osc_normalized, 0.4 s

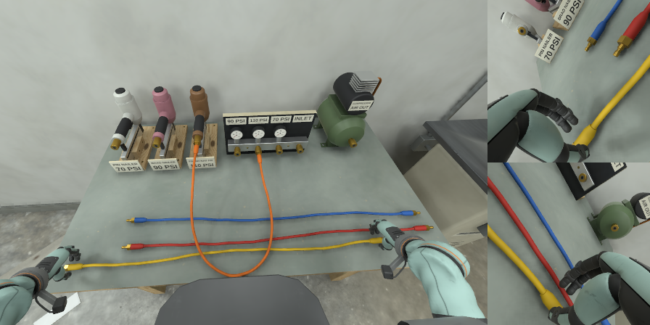R 265 -415 34, 5 -21 -98, 100 3 5, 26, tips 12 20 104, 20 58 105, 5 59 105. L 236 460 34, 4 22 -98, -100 -3 -4, 26, tips 12 -20 105, 20 -59 106, 6 -58 105. Base. Head -3 49. Camera 88 -4 642, 62 -4 -78, -5 -100 0

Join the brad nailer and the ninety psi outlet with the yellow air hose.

[0.006, -0.017, -0.128, 0.084, 0.028, -0.001, 0.36, 0.000, 0.000, 0.000, 0.000, 0.000, 0.000, 0.000, 0.000, 0.000, 0.009, 0.016, -0.126, -0.081, 0.023, 0.001, 0.34, 0.000, 0.000, 0.000, 0.000, 0.000, 0.000, 0.000, 0.000, 0.000, 0.000, 0.000, 0.000, 0.000, 0.000]
